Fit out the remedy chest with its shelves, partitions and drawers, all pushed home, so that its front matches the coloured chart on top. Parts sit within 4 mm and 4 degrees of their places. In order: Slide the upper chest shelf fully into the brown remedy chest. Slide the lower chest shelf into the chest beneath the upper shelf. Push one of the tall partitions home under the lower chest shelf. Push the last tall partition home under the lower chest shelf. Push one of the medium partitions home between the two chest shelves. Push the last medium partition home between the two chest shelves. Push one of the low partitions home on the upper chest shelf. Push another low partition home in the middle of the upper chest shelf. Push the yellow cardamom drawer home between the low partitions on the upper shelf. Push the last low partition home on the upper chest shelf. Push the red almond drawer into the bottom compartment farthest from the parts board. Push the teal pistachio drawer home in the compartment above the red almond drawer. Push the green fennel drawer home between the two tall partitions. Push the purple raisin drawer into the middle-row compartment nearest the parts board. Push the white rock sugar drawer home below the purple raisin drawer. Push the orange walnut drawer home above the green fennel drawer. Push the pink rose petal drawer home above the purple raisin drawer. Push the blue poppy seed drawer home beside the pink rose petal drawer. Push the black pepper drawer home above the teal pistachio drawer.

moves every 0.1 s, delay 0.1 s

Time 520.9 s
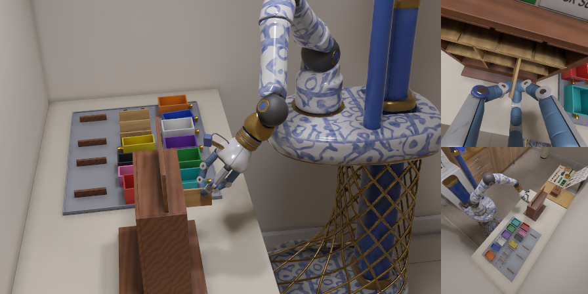C530 R477723582437576487506522597000t500489646i507503646m498505643e527628655

R491500499t500507497i491495495m506495496
R494499499t500499500i501500500m499500500
R496499499t500499500i501500500m499500500
R497499500t500499500i501501500m499500500
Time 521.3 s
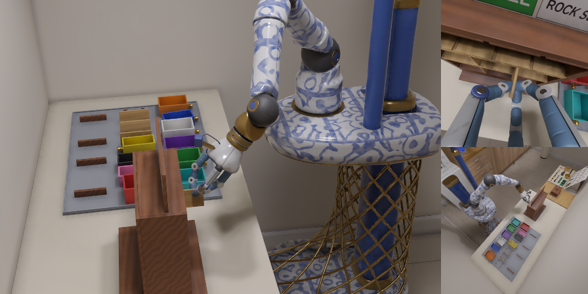C530 R474723581437577487506522597004t500487646i509503647m497507644e526629655

Rt500499499i501501499m498501499
Rt500496499i504503499m494502500
R500500500t500492500i507505500m488504502
R501501501500499501500t500492500m487503502
